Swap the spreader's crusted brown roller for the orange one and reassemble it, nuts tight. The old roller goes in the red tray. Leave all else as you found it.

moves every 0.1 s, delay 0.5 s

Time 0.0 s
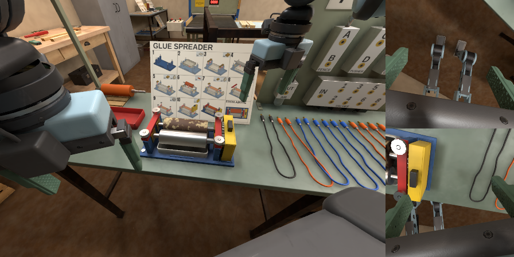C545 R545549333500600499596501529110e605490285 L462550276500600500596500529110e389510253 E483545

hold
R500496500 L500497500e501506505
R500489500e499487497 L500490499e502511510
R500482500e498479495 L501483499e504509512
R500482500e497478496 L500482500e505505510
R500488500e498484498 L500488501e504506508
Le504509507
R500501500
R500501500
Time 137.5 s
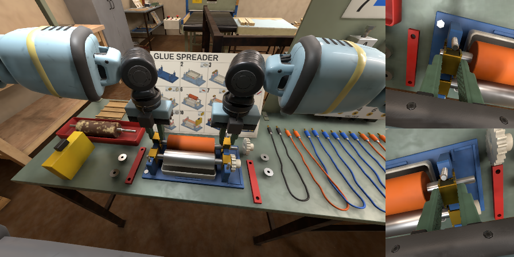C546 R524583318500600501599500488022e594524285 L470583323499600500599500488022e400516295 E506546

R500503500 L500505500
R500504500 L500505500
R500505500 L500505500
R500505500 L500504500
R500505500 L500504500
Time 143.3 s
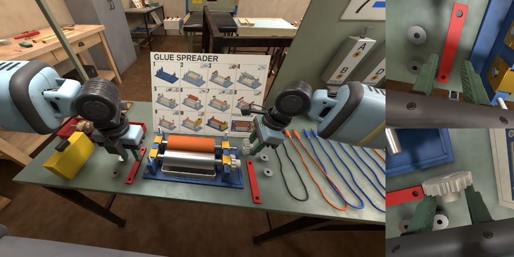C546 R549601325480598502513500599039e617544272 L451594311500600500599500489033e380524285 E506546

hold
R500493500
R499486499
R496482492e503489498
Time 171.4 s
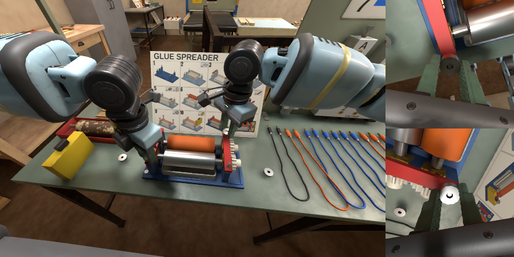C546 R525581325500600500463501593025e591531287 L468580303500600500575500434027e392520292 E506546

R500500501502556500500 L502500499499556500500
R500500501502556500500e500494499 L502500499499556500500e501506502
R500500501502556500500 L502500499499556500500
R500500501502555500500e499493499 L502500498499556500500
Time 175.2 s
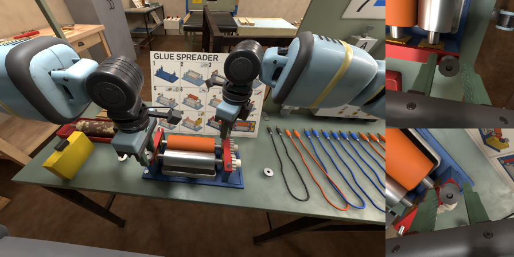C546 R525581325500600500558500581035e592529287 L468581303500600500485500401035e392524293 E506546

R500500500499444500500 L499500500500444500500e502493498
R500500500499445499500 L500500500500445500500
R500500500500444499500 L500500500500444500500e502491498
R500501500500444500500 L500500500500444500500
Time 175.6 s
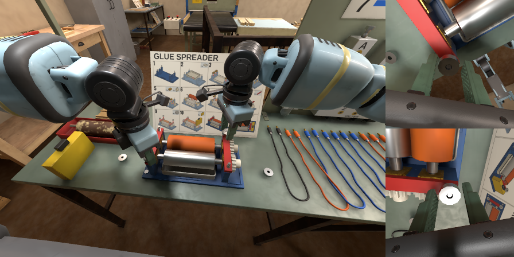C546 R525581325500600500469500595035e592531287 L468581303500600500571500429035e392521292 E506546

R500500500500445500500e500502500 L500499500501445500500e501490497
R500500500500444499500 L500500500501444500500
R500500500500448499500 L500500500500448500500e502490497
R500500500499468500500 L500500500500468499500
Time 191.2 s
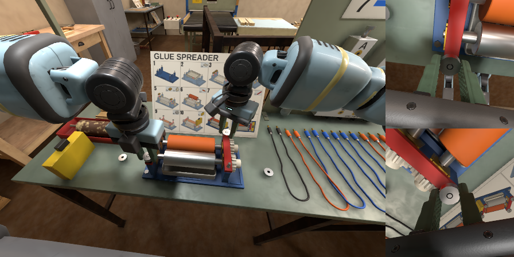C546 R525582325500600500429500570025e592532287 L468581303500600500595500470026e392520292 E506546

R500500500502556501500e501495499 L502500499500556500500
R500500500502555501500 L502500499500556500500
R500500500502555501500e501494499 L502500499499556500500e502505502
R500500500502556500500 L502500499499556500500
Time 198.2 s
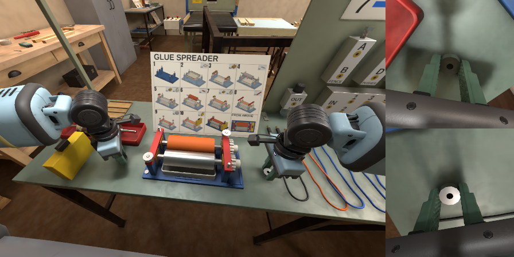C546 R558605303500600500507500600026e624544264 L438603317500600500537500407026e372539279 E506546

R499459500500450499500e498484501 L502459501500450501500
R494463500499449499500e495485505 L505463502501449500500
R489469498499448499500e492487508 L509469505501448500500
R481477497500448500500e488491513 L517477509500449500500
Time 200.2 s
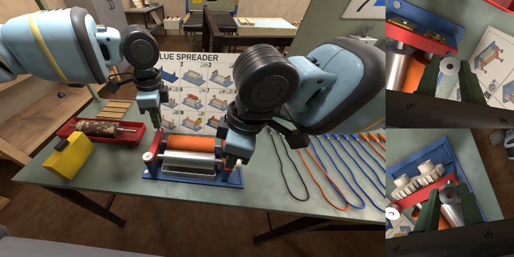C546 R522576297500600501464500407026e597533285 L471575331500600500493500600026e402518297 E506546

R501503500 L501503500
R501504500 L501504500
R500504500 L500505500
R500505500 L500505500
R500505500 L500505500
R500505500 L500505500
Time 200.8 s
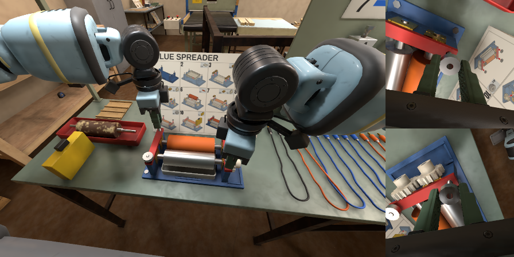C546 R522576297500600500464500407026e597534285 L472575331500600500493500600026e402518297 E506546

R500505500 L500506500
R500505500e502499499 L500505500
R500505500 L500505500
hold
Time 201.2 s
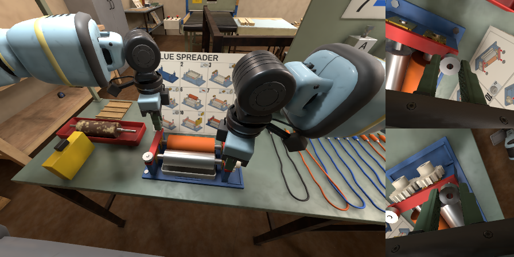C546 R522578297500600500464500407026e597535285 L472577331500600500493500600026e402519297 E506546

hold
R500501500500508500500 L500501500500508500500
R500501500500519500500 L500501500500519500500
R500501500500534501500 L500501500500535500500
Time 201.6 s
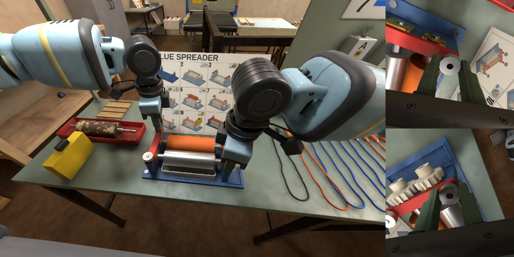C546 R522581297500600500464500407026e598536285 L472580331500600500493500600026e402520298 E506546

R500501500500548501500e501495499 L500501500500549500500e499503500
R500501500500555501500 L500501500499555500500
R500501500500556501500 L500501500499556501500
R500501500500556501500e500494499 L500501500500556500500
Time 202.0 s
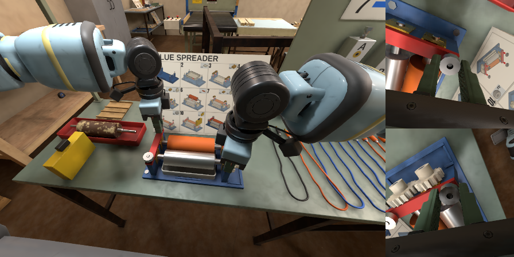C546 R522581298500600501460500409026e598536285 L472580331500600500497500600026e402520298 E506546

R500501500500556501500 L500501500499557500500
R500501500500556501500e500494499 L500501500499557501500
R500501500500556502500 L500501500499556500500
R500501500500556502500e502494498 L500501500499555500500e500505501
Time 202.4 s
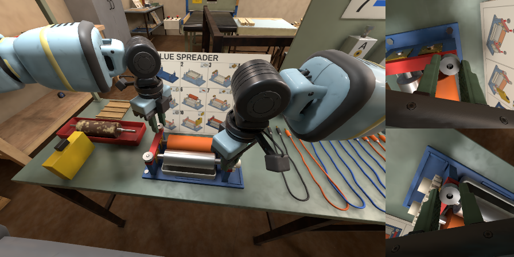C546 R522581298500600501413500451026e598534285 L472580331500600500558500581026e402522298 E506546

R500501500500556501500 L500501500500556501500
R500501500501556501500 L500501500500556500500e501503501
R500501500501556501500 L500501500500556500500
R500500500501556501500e501492498 L500501500500556501500
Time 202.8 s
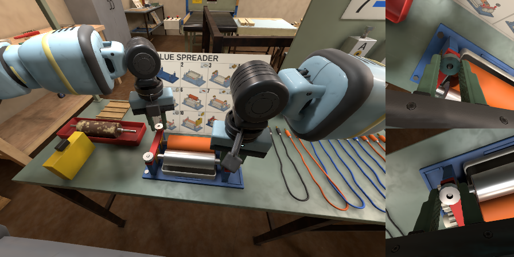C546 R522581298501600500405501532026e598532285 L471580331500600500599500510026e401525299 E506546

R500500500501556501500 L501501500499556501500
R501501500501555501500e500492498 L501501500499556500500
R501500500500555501500 L501501500500556500500
R501501500500556500500e500491498 L501501500500556500500
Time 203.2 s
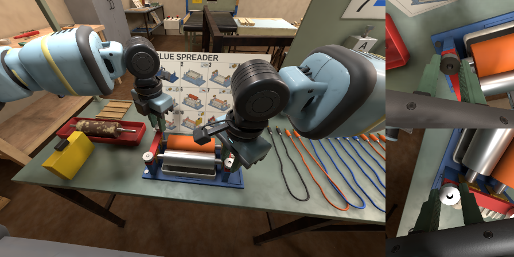C546 R522581297500600500461500592026e598529284 L471580331500600500575500433026e401527299 E506546

R501500500500556500500 L501501500499556500500e501503501
R501500500500556501500 L501501499499556500500
R501500500500556501500 L501501499499556500500
R501500500500556501500e499491498 L501501499499556500500e500503502
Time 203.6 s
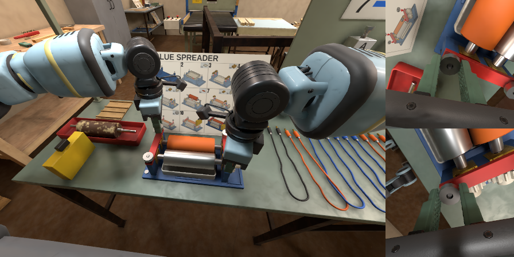C546 R522582298500600500542500591026e598526283 L471580331500600500501500400026e401530299 E506546

R501500500500556501500 L501501499499556501500
R501500500501556501500e499490497 L501501499499556501500
R501500500501556501500 L501501499499556501500
R501500500501556501500e499489497 L501501499499556500500e500503502
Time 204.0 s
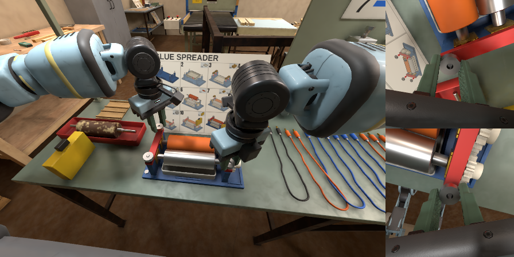C546 R522581297500600500595500530026e598522282 L471580331500600501426501432026e401531299 E506546

R501500500500552501510 L501501499499552501510
R501500500501532501508 L500501499499532501509
R501500500501512500500
L500499500500502500500
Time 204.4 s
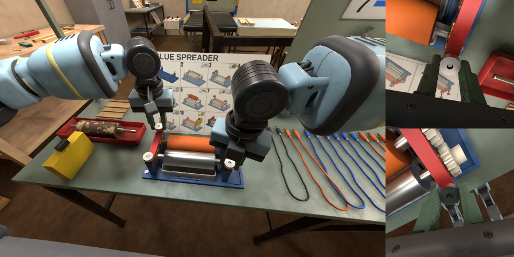C546 R522581297500600500586500449026e597518282 L471580331500600501400500510026e401533300 E506546

hold
hold
hold
R500500501500477500500 L500500500500476500500
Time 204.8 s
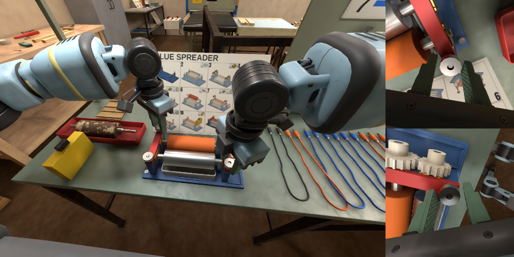C546 R522581297500600500534500406034e597515281 L471580331500600500430500571035e401534300 E506546

R500500501500453500500e502507502 L500500500500453500500e498496500
R500500500500445500500 L500500501501445500500
R499500499500445500500 L500500501501444500500e499495499
R499500499500444499500 L500501500500444500500
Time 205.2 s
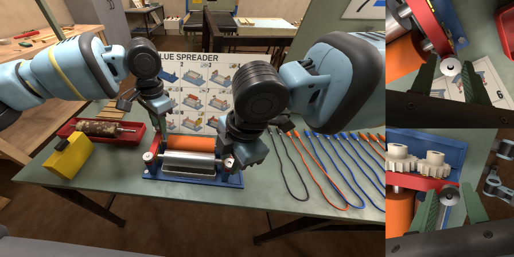C546 R522581297500600500532500405034e597515281 L471580331500600500431500573035e401534300 E506546

R500499500500444499500e500507502 L500500500500444500500
R500500501500444499500 L500500500501444500500
R500500501500444499500 L500500500501444500500e499495499
R499500500499444499500 L500500500501445500500
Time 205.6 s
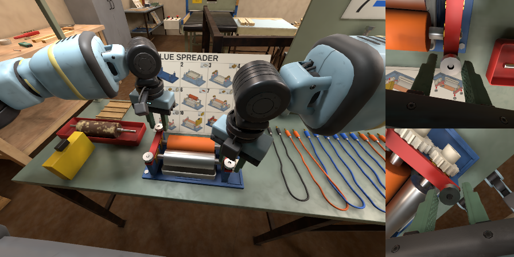C546 R522581297499600500582501443034e597518281 L471580331500600500401500516035e401533300 E506546

R499500500500444499500e500507502 L500499500500445500500e500494499
R500501500500444500500 L500500500500444500500
R500500499500445499500 L500500500500444500500
R500500500500445499500e500506501 L500500500500444500500e499494499
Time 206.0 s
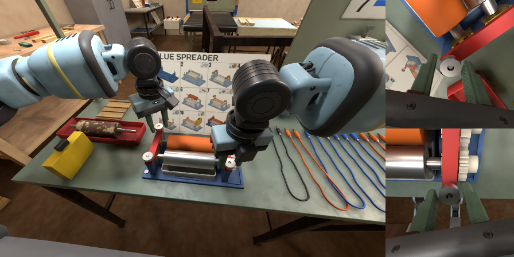C546 R522581297500600500599500514034e598521282 L471580331500600500416500445035e401532300 E506546

R500500500500444499500 L500500500501445500500
R500500500500444499500 L500500500501445500500
R500501500500444500500e500506501 L500500500500444500500e500495499
R500500500500444500500 L500500500500444500500
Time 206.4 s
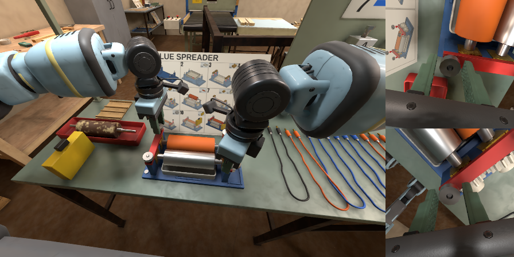C546 R522581298499600500547500588034e598525283 L471580331500600500495500400035e401529299 E506546

R500500500500444499500 L500500500501444500500
R500500500500445499500 L500500500501444499500e499493498
R500500500500445499500 L499499500501444499500
R500500500500445499500e499503501 L500499500500445500500
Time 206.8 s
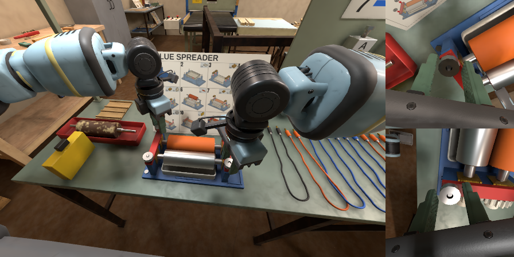C546 R522581297500600500466500594034e598529284 L471580331500600500570500429035e401528299 E506546

R499500500500444500500 L500500500500445500500
R500500500500444500500 L500500500500444500500e502492499
R501500500500445499500 L500500500500444500500
R500500500500445499500 L500500500501445500500
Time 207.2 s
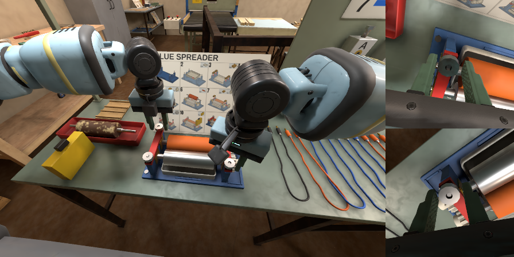C546 R522581297500600500407500538034e598531284 L471580331500600501600500505035e401525298 E506546

R499501500499448500500e500505501 L500501500501448500500e500495499
R500500500500467500500 L500500500501467500500
R501500500500488500500 L500500500500488500500
hold
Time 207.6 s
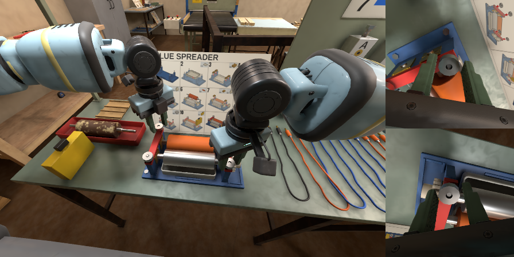C546 R522581297500600500410500457034e598534285 L471580331500600500563500578035e402523298 E506546

R500500500500500500465 L500500500500500500465
hold
hold
hold
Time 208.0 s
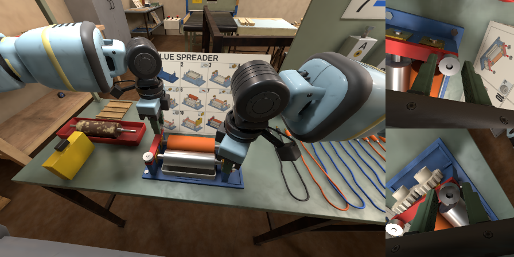C546 R522581297500600500450500413034e598536285 L471580331499600500508500600035e402521298 E506546

R500500500500504500500 L500500500500504500500
R500500500500524500500 L500500500500524500500
R500500500500544500500 L500500500500544500500e499505501
R500500500500554500500 L500500501499554500500
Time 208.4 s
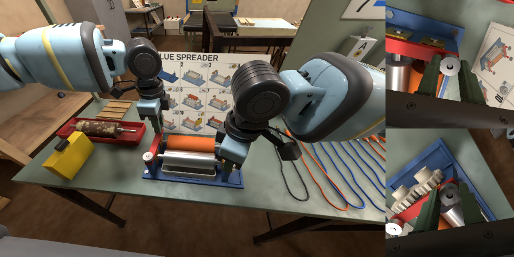C546 R522581297500600500451500413027e598536285 L471580331500600500507500600025e402521298 E506546

R500500500500556501500e501493499 L500500501499556500500e499505501
R500500500500555501500 L500500501499555500500
R500500500500556501500 L500500501499556500500
R500500500500556501500e500493499 L500500501499556500500e499505501
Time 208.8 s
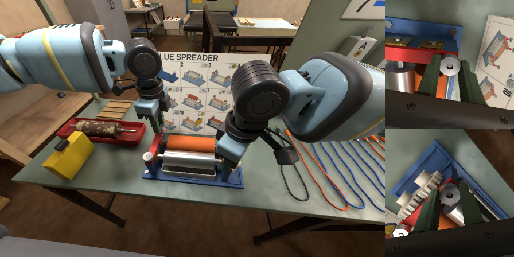C546 R522581298500600500431500427026e598536285 L471580331500600500531500595025e402522298 E506546

R500500500500556501500 L501500501499556500500
R500500500500556501500 L501500501500556500500
R500500500501556501500e501493498 L501500501500556500500e500503500
R500500500501556501500 L501500501500556501500
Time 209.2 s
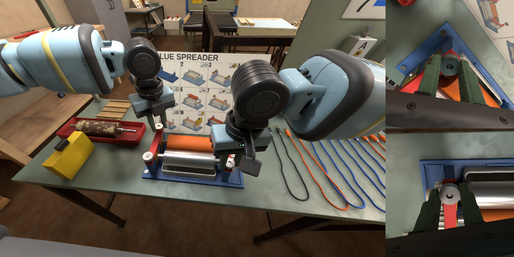C546 R522581298500600500400500501026e598533285 L471580331500600500591500541025e401524298 E506546

R500500500501556501500e501493499 L501500501500556501500
R500500500501556501500 L502500501500556500500
R500500500501556501500e500491498 L502500501500556500500
R500500500501556501500 L502500501500556500500
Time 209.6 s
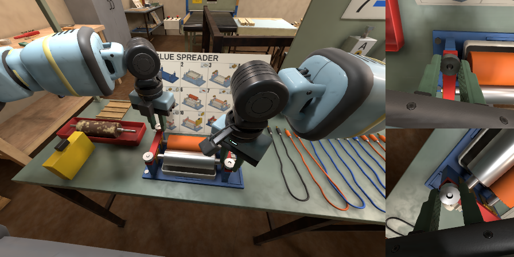C546 R522581298500600500434501575026e598531284 L471580331500600500592500460025e401527299 E506546

R500500500501556501500 L502500500500556500500e501502501
R500500500501556501500e499491498 L502500500500556500500
R500500500501556501500 L502500500499556500500
R500500500501556501500 L502500500499557500500
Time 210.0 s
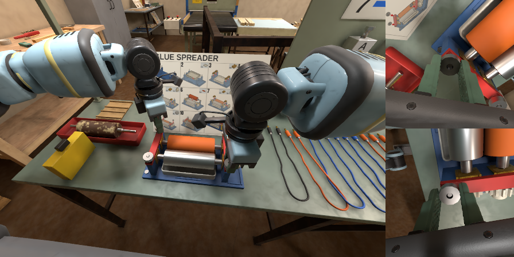C546 R522582297500600500512500599026e598528284 L471580331500600500532500405025e401529299 E506546

R500500500501555500500e499491498 L502500500499556500500e501503500
R500500500500556500500 L502500499499556500500
R500500500500556501500e500489497 L502500499499556501500
R500500500500555501500 L501500499499556501500
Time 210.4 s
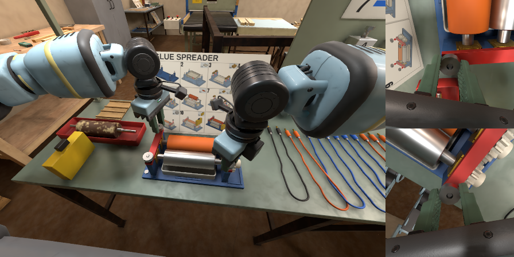C546 R522582297500600500582500557026e598524283 L471580331500600500451501413025e401530299 E506546

R500500500500556501500 L501500499499556500500
R500500500501556501500e499490497 L501500499499556500500e501502501
R500500500501552501510 L501500499499553501510
R500500500501533501508 L501500499500533501500
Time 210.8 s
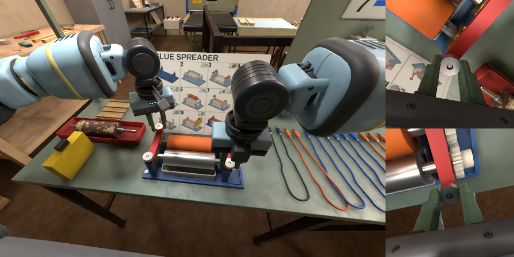C546 R522581297500600500599500488026e597521282 L471580331500600500405501468025e401532299 E506546

L501500500500512500500
R501500501500502500500 L500500500
hold
R500500500
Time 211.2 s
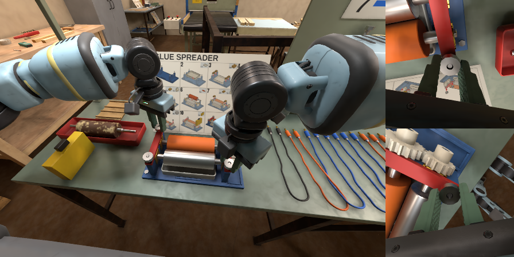C546 R522581297500600500550500413026e597517281 L471580331500600500418500557025e401534300 E506546

hold
hold
hold
R500500500500477500500 L500500500500476500500
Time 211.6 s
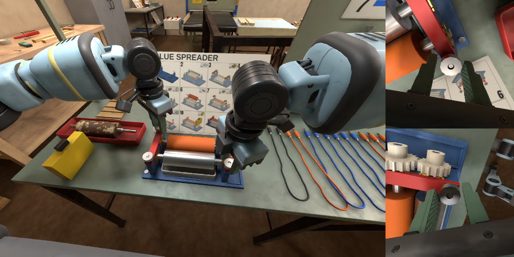C546 R522581298500600500532500405034e596515281 L471580331500600501431500573035e401534300 E506546

R500500500500453500500e502507502 L500500500500453500500e500496501
R500500500500444500500 L500500500500445500500
R500500500500445499500 L500500500500445500500e499495499
R500500500500445499500 L500501500500444500500
R499500500500444500500e500508502 L500500501501444500500
R500500500500444500500 L500499501501444500500
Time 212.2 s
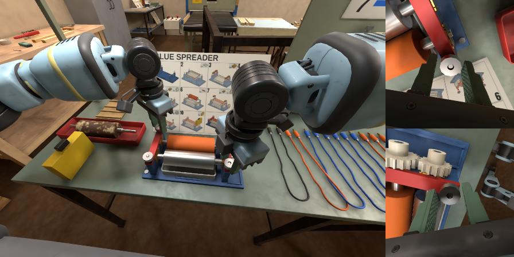C546 R522581297500600500544500410034e597516281 L471580331500600500422500562035e401534300 E506546

R500500500500444499500 L500499500500444500500e500493499
R500500500500444499500 L500500500500444500500
R500500500500444499500 L500500500500444500500
R500501500500445499500e500508502 L500501500500445500500e500497501
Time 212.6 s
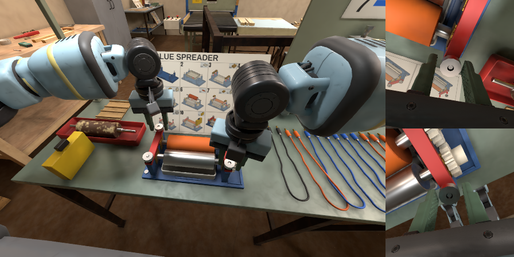C546 R522581297500600500596500472034e597520282 L471580331500600500401500485035e401532300 E506546

R500500500500444499500 L500500500500444500500
R500500500500444499500 L500500500500444500500e500495500
R500500500500444500500 L500499500501444500500
R500500500500445500500 L500500500501445500500e500495499
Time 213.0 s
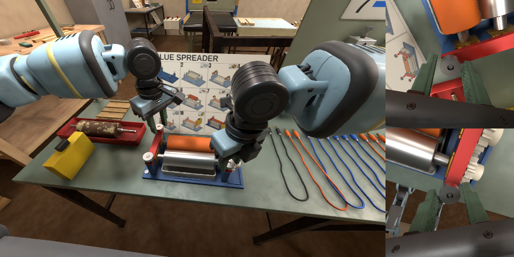C546 R522582298500600500585500553034e598524283 L472581331500600501446501416035e401531300 E506546

R500501500500444499500 L500501500500444500500
R500500500500444499500e499503501 L500499500500444500500e501493499
R500500500500444499500 L500500500500444500500
R500499500500445499500 L500500500501445500500
